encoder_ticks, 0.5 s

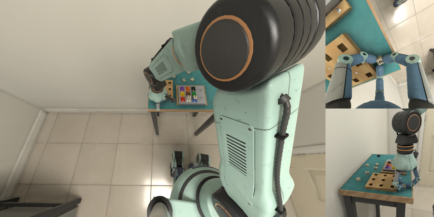R joints -36 28 110 -11 34 -81, 347 275 805, 0 -1 -100, -59 81 0, 17, tips 0 -17 133, 13 7 133, -14 8 133. Torso joints 203. Base. Camera 35 216 1429, 41 5 -91, 11 -99 0
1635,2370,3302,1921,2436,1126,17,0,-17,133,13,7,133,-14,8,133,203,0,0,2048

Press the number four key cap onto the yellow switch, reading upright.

1635,2355,3302,1928,2451,1121,2,0,-13,130,6,4,128,-8,4,129,203,0,0,2048
